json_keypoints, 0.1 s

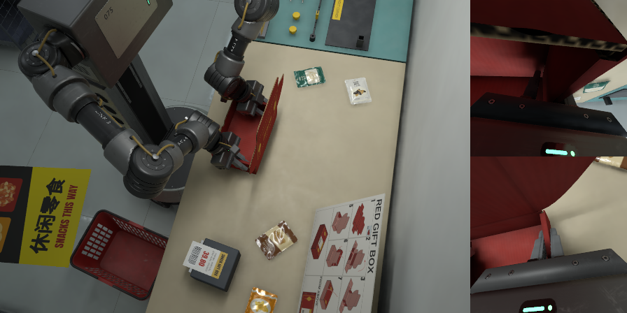R 527 -134 50, 57 9 -81, 15 -99 0, 9. L 494 91 29, 48 24 -84, -14 97 20, 32. Base. Camera 838 -539 1288, -26 31 -91, 88 47 -9
{"right": {"points": [457.9, -144.4, 147.5, 524.6, -119.2, 50.0, 529.0, -147.9, 49.9]}, "left": {"points": [435.9, 62.6, 129.6, 490.3, 116.6, 33.6, 497.5, 66.0, 23.4]}, "base": [0.0, 0.0, 0.000]}

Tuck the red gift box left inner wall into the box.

{"right": {"points": [459.6, -145.6, 145.6, 526.5, -122.8, 47.8, 530.1, -146.8, 47.8]}, "left": {"points": [432.6, 62.0, 112.6, 493.5, 117.9, 21.9, 501.6, 67.6, 11.2]}}
